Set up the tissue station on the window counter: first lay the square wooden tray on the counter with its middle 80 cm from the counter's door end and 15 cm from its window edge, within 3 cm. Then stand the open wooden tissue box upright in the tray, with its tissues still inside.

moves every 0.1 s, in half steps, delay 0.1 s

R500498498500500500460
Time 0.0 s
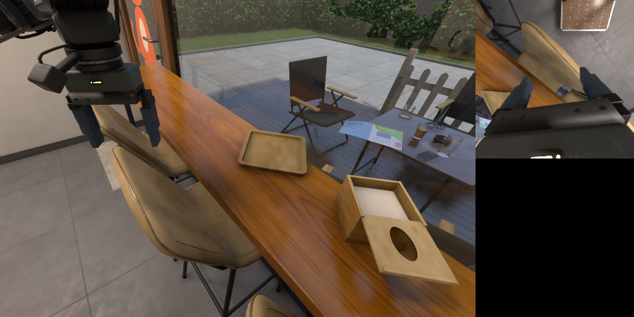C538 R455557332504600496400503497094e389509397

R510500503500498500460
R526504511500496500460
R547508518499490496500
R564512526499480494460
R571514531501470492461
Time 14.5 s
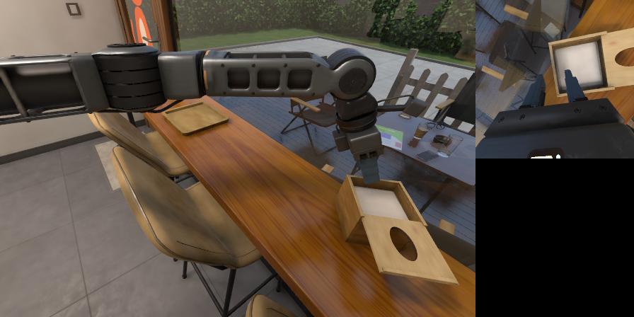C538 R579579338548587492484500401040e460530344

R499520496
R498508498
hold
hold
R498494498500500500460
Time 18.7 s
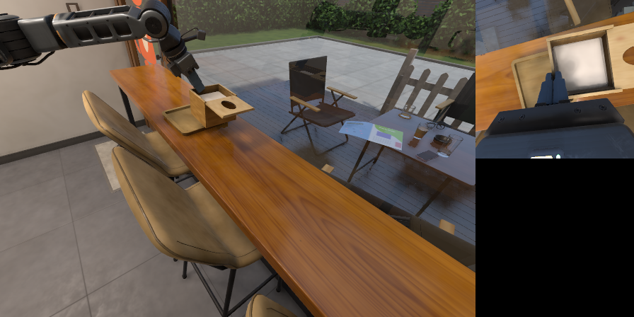C538 R475569432540588526554500416005e363529400

R420502569500490500500
R431504558500494500500
R449510541
R467512527500498498500
R485506510
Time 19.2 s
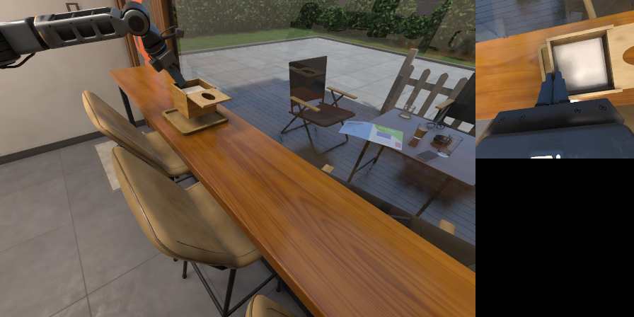C538 R456571449539588529560500420005e350531399

R496498503
hold
hold
hold
R499496496
R499502496
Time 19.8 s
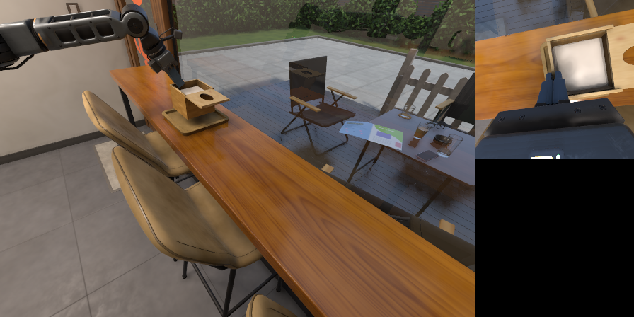C538 R454573451539587529561500421005e349532398

R500514498
R502524498
R502526498
R499524496
R499520496
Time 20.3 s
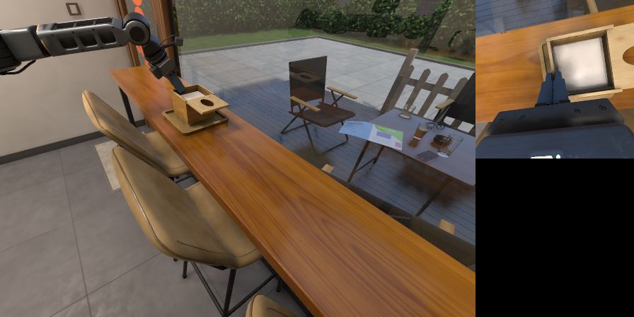C538 R454579451539587529561500421005e349535398

R500512498500500500531
R502502498
hold
hold
hold
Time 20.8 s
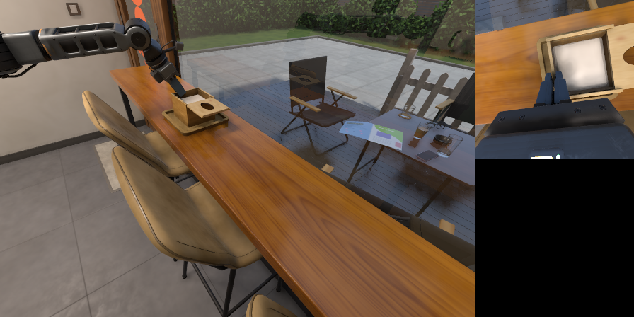C538 R454581450539588529561500421012e349537398

hold
hold
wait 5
R501498496
hold
hold
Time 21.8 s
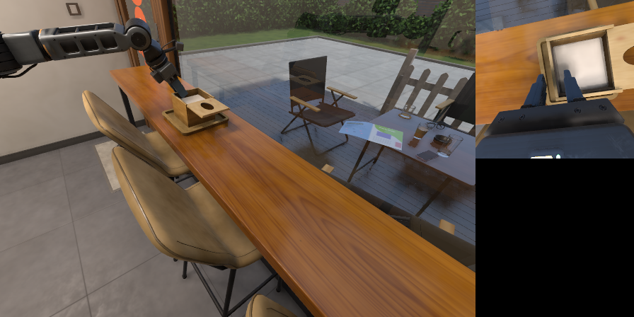C538 R455581450539588529561500421036e349537398

R502496498
hold
R500494498
R500482498
R500464498
R501442496
R505428491500500500540
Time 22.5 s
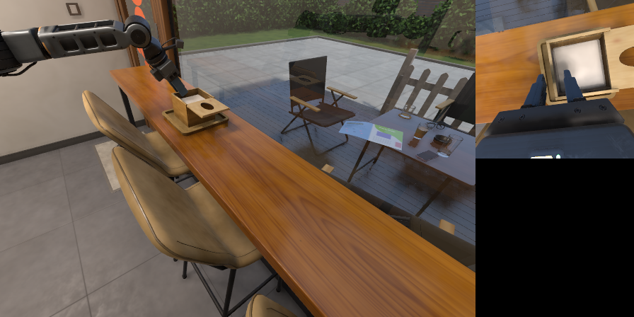C538 R455578450539588529561500421036e349535398

R517424474500500500540
R532426455500500500540
R544438440500500500540
R550448433500500500540
R550460433500500500540
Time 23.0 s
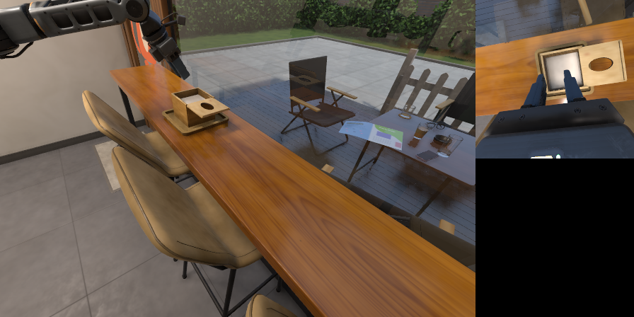C538 R461561442539587529561499421036e353524399

R544468440500500500540
R534478453500500500540
R524484467500500500540
R512490482500500500540
R503494492500500500535
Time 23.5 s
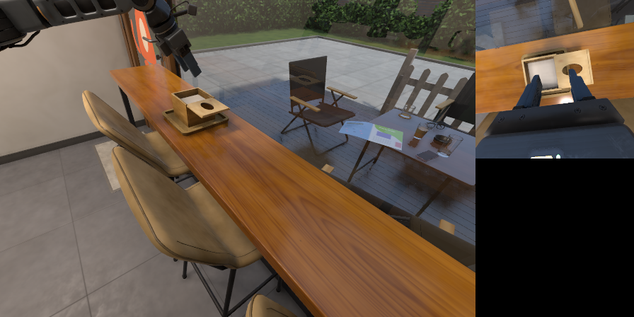C538 R471554429539587529561500421059e360519400

hold
hold
hold
hold
hold
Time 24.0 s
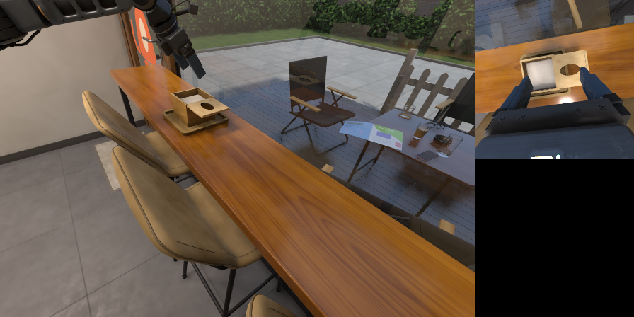C538 R471554428539588529561500421094e361518400

R500496498
hold
hold
hold
hold
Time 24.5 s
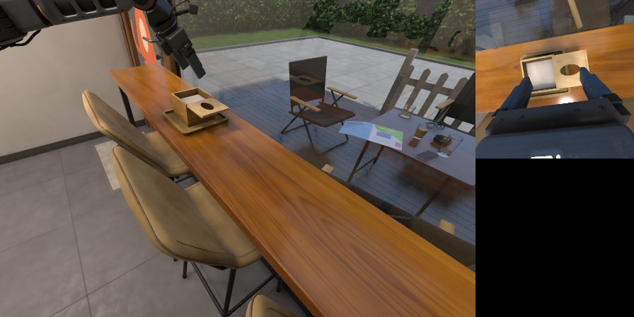C538 R471554428539588529561500421094e361518400

hold
hold
hold
hold
hold
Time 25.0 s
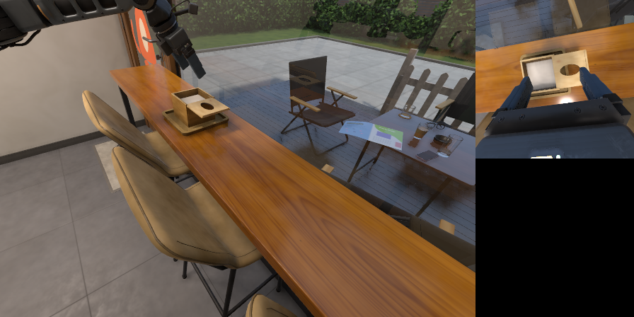C538 R471554428539588529561500421094e361518400

done
